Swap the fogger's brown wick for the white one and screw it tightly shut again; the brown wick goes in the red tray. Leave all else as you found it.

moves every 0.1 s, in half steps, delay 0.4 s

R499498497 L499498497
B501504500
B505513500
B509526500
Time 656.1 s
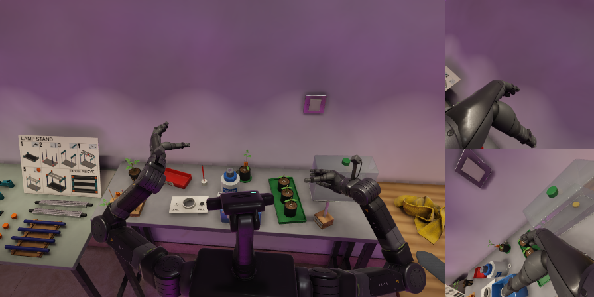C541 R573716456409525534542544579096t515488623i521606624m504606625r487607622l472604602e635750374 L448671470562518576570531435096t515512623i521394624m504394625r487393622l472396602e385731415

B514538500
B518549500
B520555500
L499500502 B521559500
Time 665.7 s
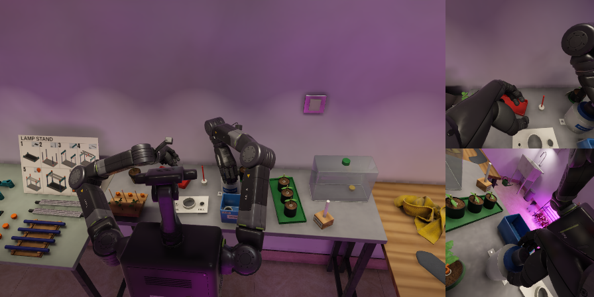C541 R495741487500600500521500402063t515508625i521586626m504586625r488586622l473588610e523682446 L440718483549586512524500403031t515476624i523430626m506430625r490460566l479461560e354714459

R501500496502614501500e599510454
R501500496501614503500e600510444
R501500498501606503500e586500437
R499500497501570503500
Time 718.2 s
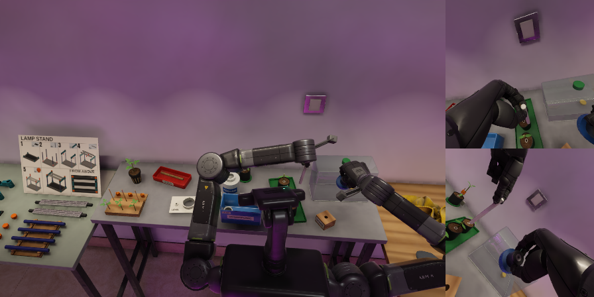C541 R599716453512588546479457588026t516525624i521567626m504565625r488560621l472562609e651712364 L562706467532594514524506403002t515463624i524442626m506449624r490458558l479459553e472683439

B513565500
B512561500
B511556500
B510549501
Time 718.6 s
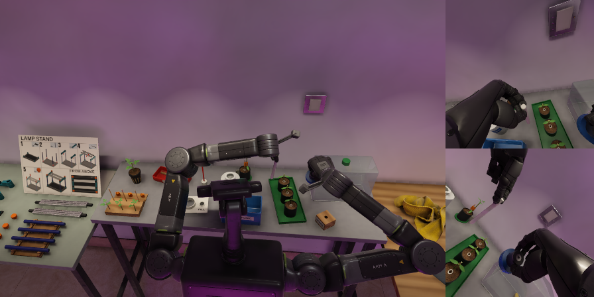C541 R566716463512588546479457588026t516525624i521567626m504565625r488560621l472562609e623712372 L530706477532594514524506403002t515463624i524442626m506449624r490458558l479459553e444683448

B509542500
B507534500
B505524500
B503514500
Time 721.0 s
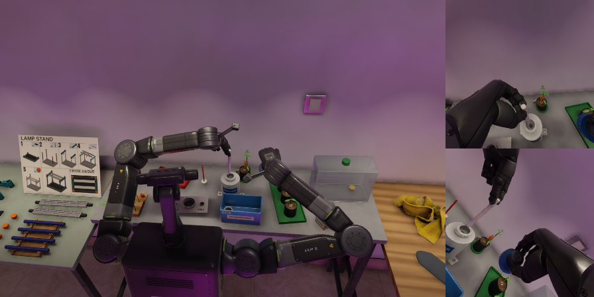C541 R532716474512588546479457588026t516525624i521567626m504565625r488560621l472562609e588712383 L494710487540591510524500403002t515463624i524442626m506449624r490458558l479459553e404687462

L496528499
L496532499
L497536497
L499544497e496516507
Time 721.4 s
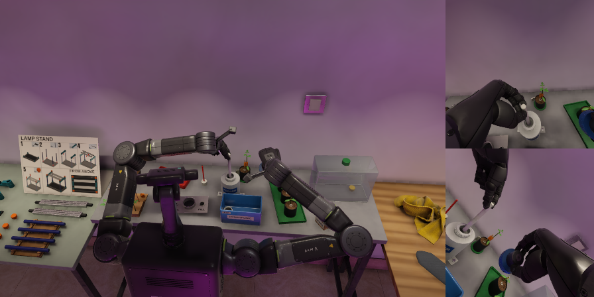C541 R532716474512588546479457588026t516525624i521567626m504565625r488560621l472562609e588712383 L494715487542590509524498403002t515463624i524442626m506449624r490458558l479459553e403691464

L499548497
L496552499
L497552497
L497548497
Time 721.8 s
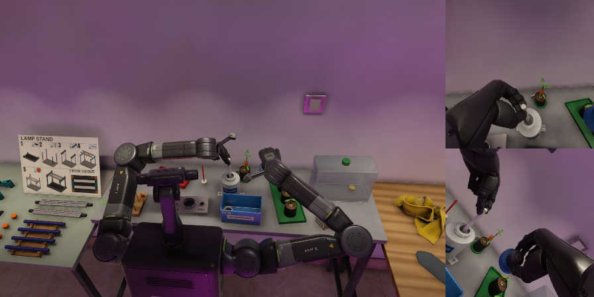C541 R532716474512588546479457588026t516525624i521567626m504565625r488560621l472562609e588712383 L494723487542590509524498403002t515463624i524442626m506449624r490458558l479459553e402694465

L499540497
L498524499
hold
hold
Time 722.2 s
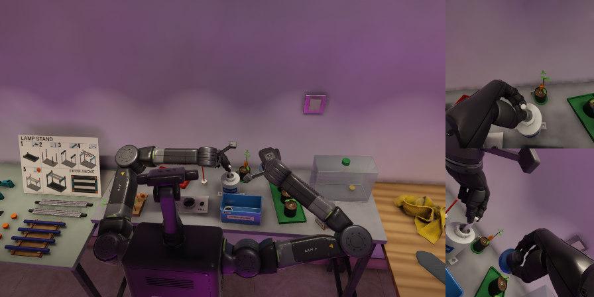C541 R532716474512588546479457588026t516525624i521567626m504565625r488560621l472562609e588712383 L494733487542590509524498403002t515463624i524442626m506449624r490458558l479459553e401699467

hold
Lt501498499i499503499
L498496499501502498500t501500500i500501500
Lt500501500i500499500m500499500
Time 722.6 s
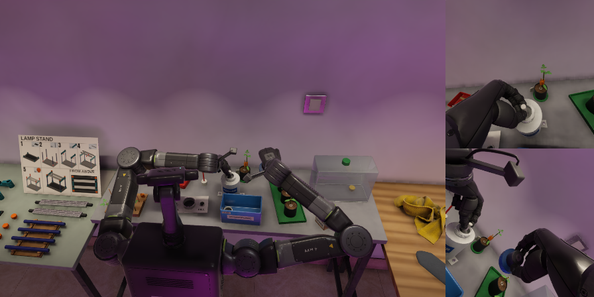C541 R532716474512588546479457588026t516525624i521567626m504565625r488560621l472562609e588712383 L494738487542590509524498403002t515463624i524442626m506449624r490458558l479459553e401701468

R494496500 L497492497500500500500t500501500i500498500m500498500
R482496505494494500500 L497476497t500502500i500497500m500497500
R465494512487486500500 L495458496t500503500i500497500m500496500
R448490519480478498500 L484444497t500508500i500493500m500488501r500501502l500500502
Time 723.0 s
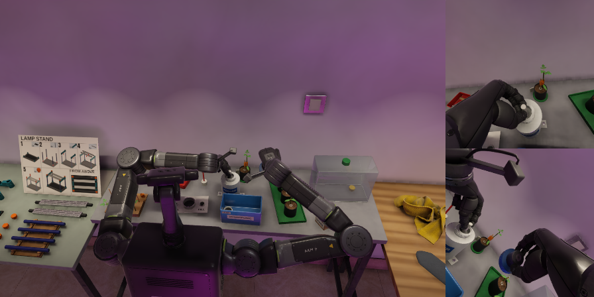C541 R532716474512588546479457588026t516525624i521567626m504565625r488560621l472562609e588712383 L494738487542590508524498403004t515464624i524441626m506449624r490458558l479459553e401701468

R436490523477474499500 L465440497501498498500t500511500i500490499m500484501r500501505l500501504e472468489
R429490525475470500500 L432450495501500496500i500492499r500500504e436474490
R428490527473470500500 L406468493501500496500t500505500r500500503l500501504
R428490527473470500500e462448565 L391482492501500496500r500500502
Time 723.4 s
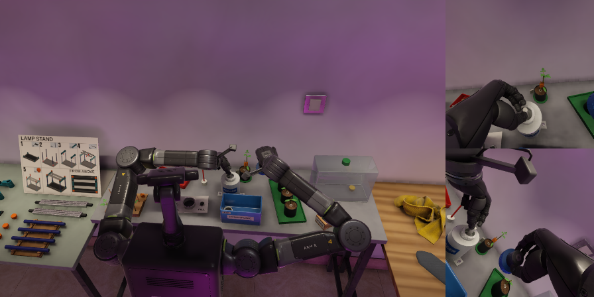C541 R525715476508592537470467589026t516525624i521567626m504565625r488560621l472562609e587707389 L492730487542590509524498403017t515470624i524436626m506440625r490458559l479459554e400698467

R428488527473470500500 L391482492504500495500m500499500r500500502
R431490526475472500500 L390484489r500500502l501500501
R433496526475472500500 L392484490501500496500
R440510523477476499500 L394482491501500496500r500501501
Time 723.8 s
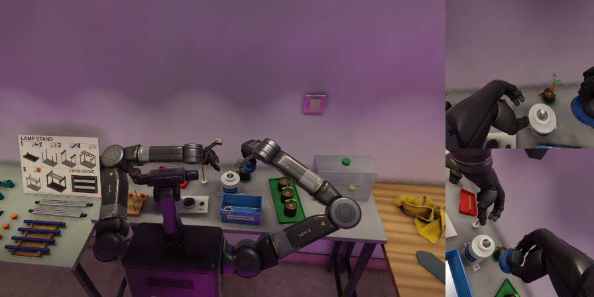C541 R512714481503597522453482586026t516525624i521567626m504565625r488560621l472562609e580695402 L476724486544589510524499403032t515477624i524429625m506430625r490459563l478461558e384696465

R452528518483480501500 L396484491501500496500r500501501e401518455
R472542508491488501500 L412486492
R491548501e501512509 L434488491501500498500
R501548498500500500500 L465492493
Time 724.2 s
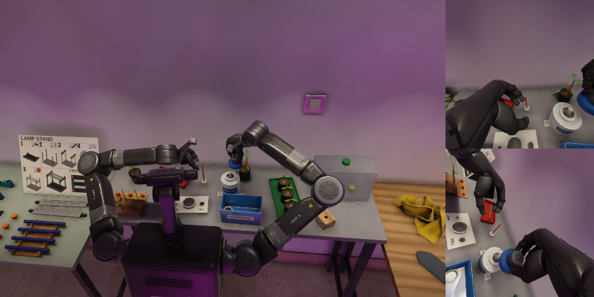C541 R499714486501600504437497578026t516525624i521567626m504565625r488560621l472562609e571689416 L455721485547587511524499403032t515477624i524429625m506430625r490459565l479461559e362700459

R503546497 L487496496
R503542499
R500536500
R499528497
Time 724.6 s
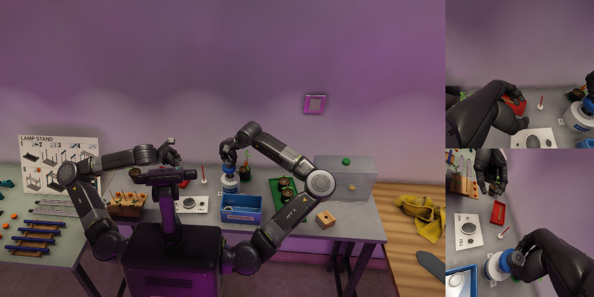C541 R495725487500600500433500574026t516525624i521567626m504565625r488560621l472562609e570691419 L440719483549587512524500403032t515477624i524429625m506430625r490460566l479461559e348702452

R499520496
R499518496
R499518497
R499512497
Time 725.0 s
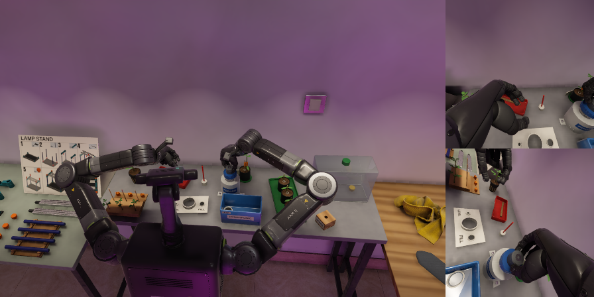C541 R495731487500600500433500574026t516525624i521567626m504565625r488560621l472562609e571694420 L441719484548587512524499403032t515477624i524429625m506430625r490460566l479461559e348702452

hold
hold
hold
hold
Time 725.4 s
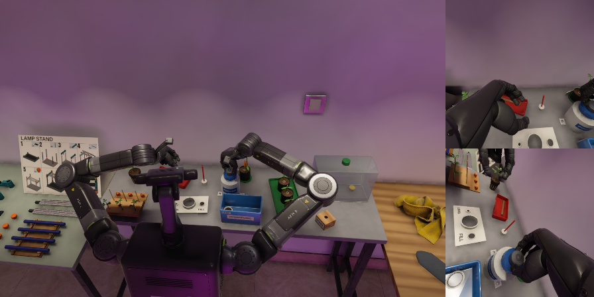C541 R496735487500600500433500575026t515525624i521567626m504565626r488560621l472562609e572696420 L440719484548587512524500403032t515477624i524429625m506430625r490460566l479461559e348702452

L501498498
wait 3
R499500497t501511497i499493498m500496498
Rt501500500i500499500m500499500
R498500499498502499500t500499500i500501500m500501500r500501500l500501500
R498500499500504500500t500499500i500502500m500502500r500502500l500502500
R499500497500504500500t500498500i500502500m500502500r500503500l500503500
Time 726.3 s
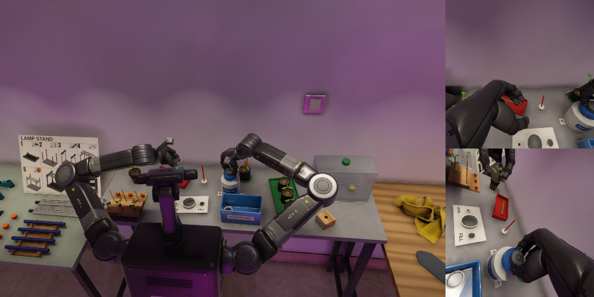C541 R496735487500600500433500575026t515525624i521568626m504566626r488560621l472562609e572696420 L441719484548587512524500403032t515477624i524429625m506430625r490460566l479461559e348702452

R501498498500504500500t500498500i500503500m500503500r500504500l500504500
R501500498501504498500t501493500i500509500m500508500r500511500l500512500
R501500498501504498500t501489500i500515499m500513500r500518500l500517500
R499500497500504500500t500487500i500521499m500513500r500516501l499520500
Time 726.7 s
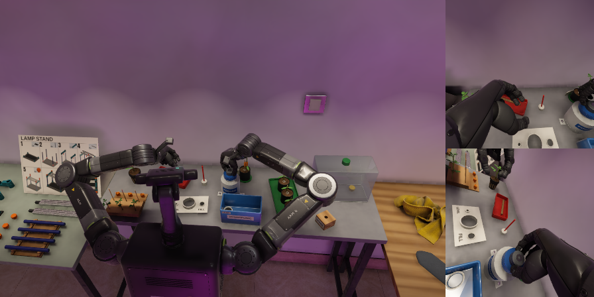C541 R495735487500600500435500576031t514523625i521569626m504568626r488561621l472563609e572696420 L441719483548587512524500403032t515477624i524429625m506430625r490460566l479461559e349702452

R498502499i500512499m500515500r500514500l501513500 L500498500
R498508499500502500500i500503500m500509500r500508500
R499514497500502500500i500497501m500503500l501502499
R499518496
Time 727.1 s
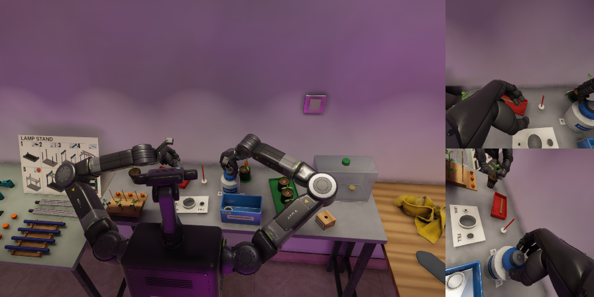C541 R496735487500600500437500578054t515512625i521584625m504579626r488578621l472581610e572695420 L441719483548587512524500403032t515477624i524429625m506430625r490460566l479461559e349702452

R501518498500502500500i500498500e501498498
R501512498l500501499e501498498
L499498497
Rl500501499
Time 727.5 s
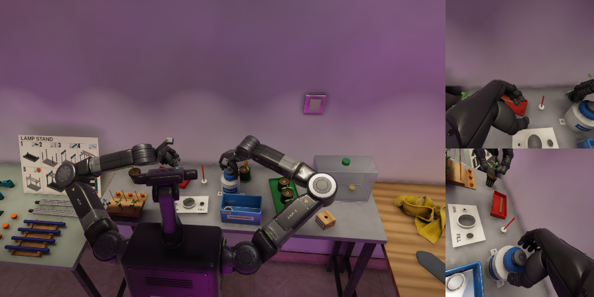C541 R495738487500600500438501578064t515508625i521587626m504587626r488586621l473586610e572696420 L441719484548587512524500403032t515477624i524429625m506430625r490460566l479461559e349702452

Rl499501499
hold
Rl499502499
hold
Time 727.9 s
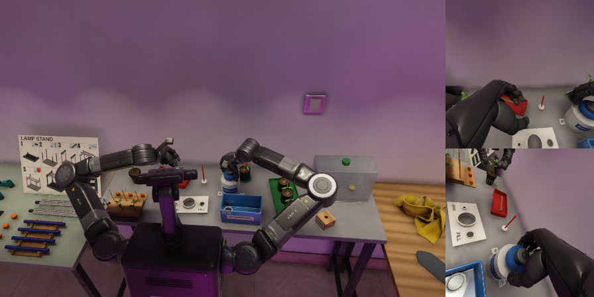C541 R496740487500600500438501579064t515507625i521586625m504587626r488586621l474581611e572696420 L441719484548587512524500403032t515477624i524429625m506430625r490460566l479461559e349702452

R500498500
hold
Rl499504499
R501498498
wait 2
R499498497502504501500t500504500i500495500m500495500r500495500l499504498
R501498498502508501500l499498498
R501498498502510501500t500505500i500495500m500495500r500495500
R501498498500516500500t500504500i500495500m500495500r500495500
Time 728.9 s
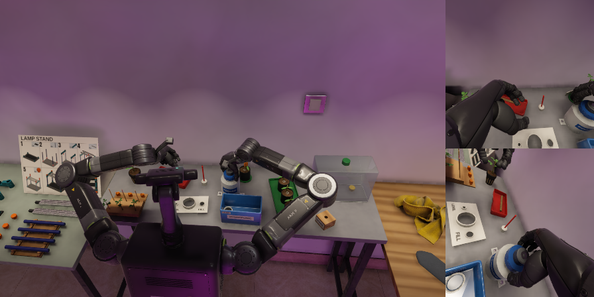C541 R496740487500600500438501579064t515507625i521586625m504587626r488586621l474582611e572696420 L441719484548587512524500403032t515477624i524429625m506430625r490460566l479461559e349702452

R499498497500544500500t500504500i499500500m500495500
R499498497500574500500t501501500i500499500m500499500r500497500
R499498496500596500500t502519497i499490499m500496499r500497500l500498500e453438514
R499498497500606500500t503536491i499480497m500491497
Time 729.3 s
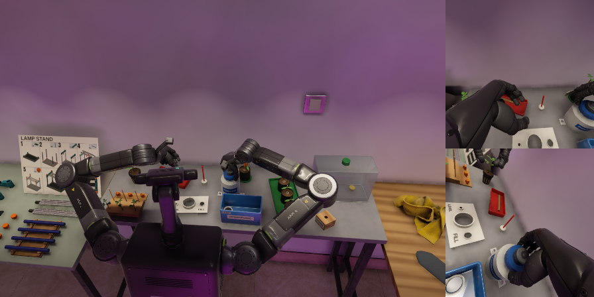C541 R496740487500600500443500582055t515512625i521581625m504581626r488581622l473579610e572695419 L441719484548587512524500403032t515477624i524429625m506430625r490460566l479461559e349702452

R498498499500610500500t504544485i499474494m500487496l500498500
R498498499500612500500t503539488i499476495e405438545
R500498500500612500500t503536489m501487497r500497500l500497500
R502498501500612500500t503531492i499480497m501489498
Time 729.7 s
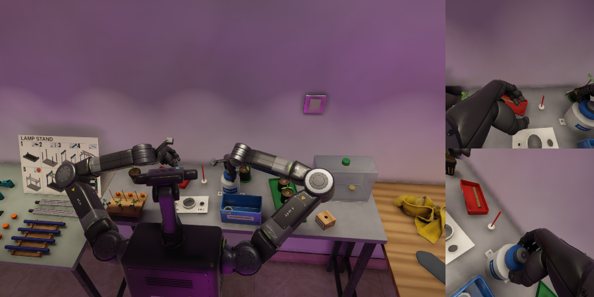C541 R496740487500600500492500600050t515515624i521581625m504579626r488576622l473579609e564685422 L441719484548587512524500403032t515477624i524429625m506430625r490460566l479461559e349702452

R502498501500612500500t502523495i499485498m501492498e401476546
R502498501500612500500t502517497i499489499m501494499
R501498498500612500500t502512498i499491499m501495499
R501498498500612500500t502509499i499493499m500496499
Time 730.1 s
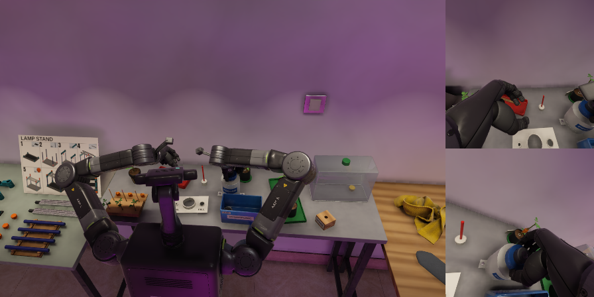C541 R496741487500600500563500578049t514516624i521580625m503579625r488574622l473576609e545675431 L440719484548587512524500403032t515477624i524429625m506430625r490460566l479461559e349702452

R501498498499612502500t502509500i499494500e438516535
R501498498499612502500t502512499i499492499
R501498498499612502500t503520497i500489499m501494499
R501498498499612502500t503526495i500485498m501492499e479528527
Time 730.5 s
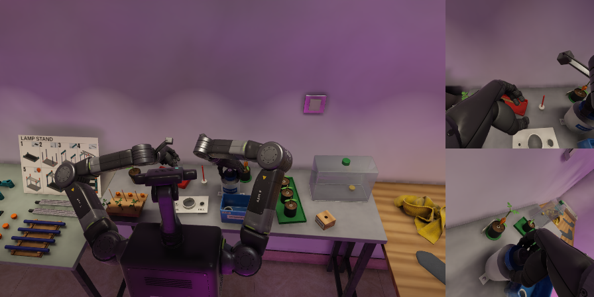C541 R496741487500600501599500511050t514514624i521580625m504579625r488573622l473575609e529674439 L440719484548587512524500403032t515477624i524429625m506430625r490460566l479461559e349702452

R501498498499612502500e486520517
R503498499499610502500t503524496i499486498r500499500l500499500
R503498499501610503500t503521496i499487498m500493498e539538515
R503498497501612503500t503519497i499488498
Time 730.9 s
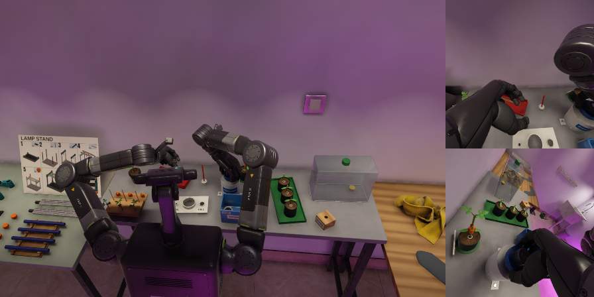C541 R496741487501600501579500438050t514514624i521580626m504578625r488573622l473575609e522679444 L440719484548587512524500403032t515477624i524429625m506430625r490460566l479461559e349702452

R503498497501612503500t502517498i499489499m500494499
R503498499501612503500e572508479
R503498499501612503500t503517498i499490499e587512472
R503500497501614503500t503516498e597512460
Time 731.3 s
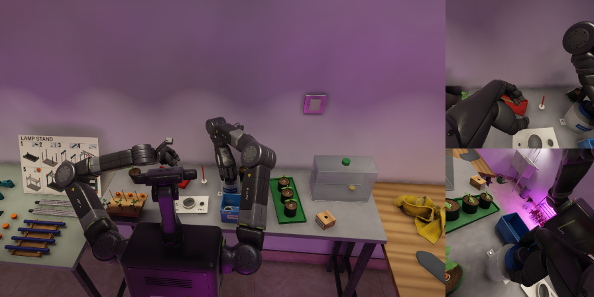C541 R495741487501600500514500401049t514514624i522580626m504578626r488572622l473574609e527684446 L440719484548587512524500403032t515477624i524429625m506430625r490460566l479461559e349702452

R503500497501614503500e601512447
R501498498501612503500t503515498
R501498498501582503500
R501498496501540503500
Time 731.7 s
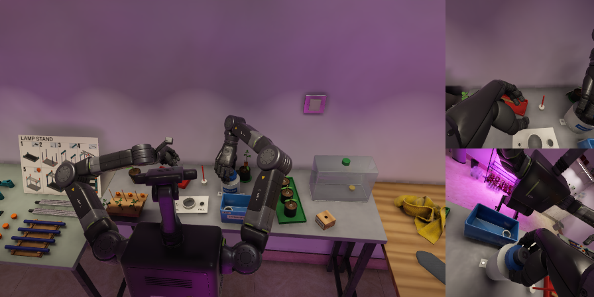C541 R496741487501600500441501419050t514514624i522580626m503578626r488572622l473574609e543686441 L440719484549587512524500403032t515477624i524429625m506430625r490460566l479461559e348702452

hold
hold
hold
R501498498502504501500t502510499i499494499m501496499e504504499
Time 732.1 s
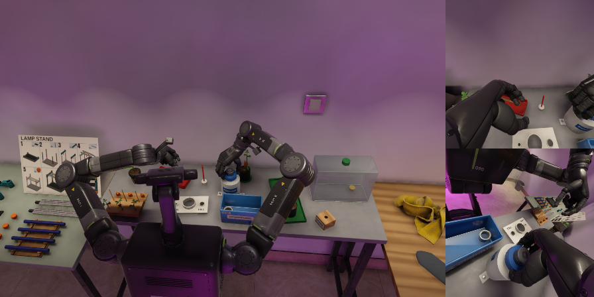C541 R496741487500600499404500471050t514514624i521580626m503579626r488572622l473574609e555685431 L441719484548587512524500403032t515477624i524429625m506430625r490460566l479461559e348702452

R501498498503506499500t500502500i500498500m500499500e509510499
R501498498501508498500t500499500i500501500m500501500r500501500l500501500e511512499
R501498498500498500500t500499500i500501500m500501500r500502500l500502500e504514506
R501498498500460500500t500498500i500502500m500502500r500503500l500503500
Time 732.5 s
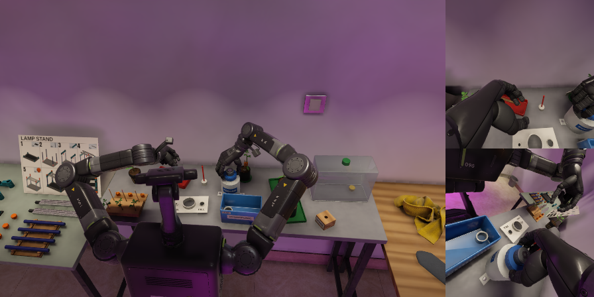C541 R496741487500600500404500473050t514514624i521580626m503578626r488572622l473574609e556685431 L441719484548587512524499403032t515477624i524429625m506430625r490460566l479461559e349702452

R501500498500416500500t500497500i500502500m500502500r500503500l500503500
R498498499500392500500t500494500i500506500m500506500r500509500l501507500
R498498499500388500500t501496500i500504500r500512500l500511500e414510563
R499498497500386500500i500502500m501503500
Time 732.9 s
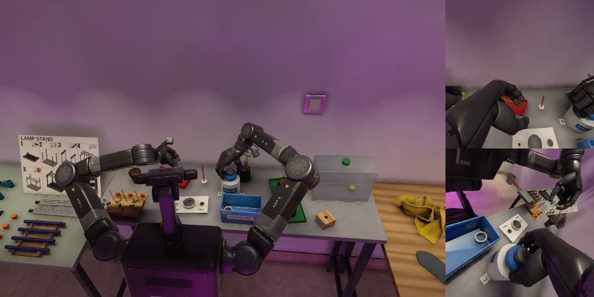C541 R496741487500600500404500473054t514512624i521582626m503580626r488573622l472575609e556688433 L441719484548587512524500403032t515477624i524429625m506430625r490460566l479461559e349703452

R499496496501386498500e415498542
R499500496499390497500l500502500e408472523
R499498497501394498500l500501500e401438499
R499496497501392498500m500500499e416438487
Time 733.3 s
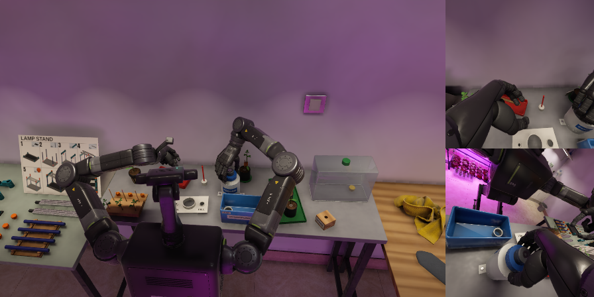C541 R496741488500600501446500416064t514508625i521587626m503586626r488584622l473585609e541691445 L441719484548587512524500403032t515477624i524429625m506430625r490460566l479461559e349702452

R501496496501388498500e446456487
R501496496498386499500
R503498499498388499500
R503498499500388500500e512472477
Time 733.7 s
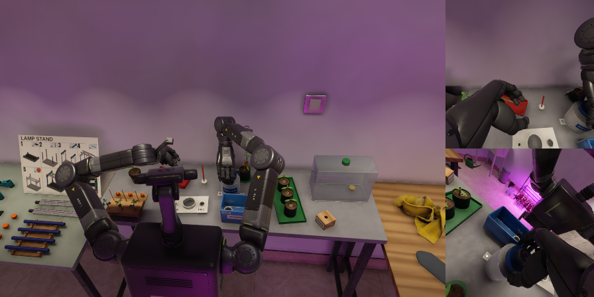C541 R496741488500600501518501402064t515507624i521586626m504586626r488586622l472589609e524682446 L441719484548587512524499403032t515477624i524429625m506430625r490460566l479461559e349702452

R503498499500388500500
R501496498500386500500
R501498498500388500500e555482465
R501498498500386500500
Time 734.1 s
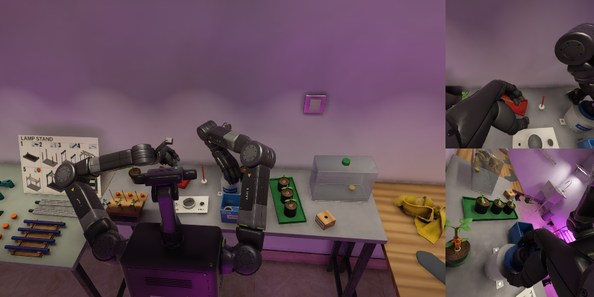C541 R496741487500600500583500444064t515507624i521586626m504586625r488586622l472589609e522677442 L440719484548587512524500403032t515477624i524429625m506430625r490460566l479461559e349702452

R501498496500388500500
R501498496500388500500
R503498499500388500500
R503498499500388500500
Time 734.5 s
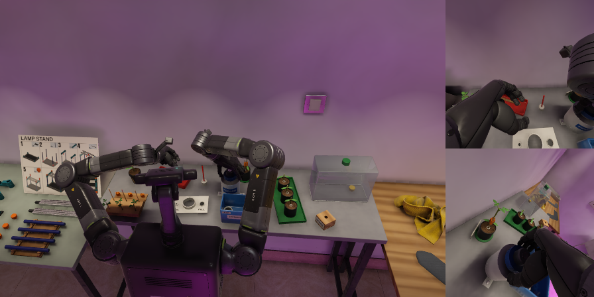C541 R496741488500600500595500530064t515507624i521586626m504586625r488586622l472589609e533672435 L440719484549587512524500403032t515477624i524429625m506430625r490460566l479461559e349702452

R503498499500388500500
R501498496500390500500
R501500496500392500500e578564462
R503500499500396500500
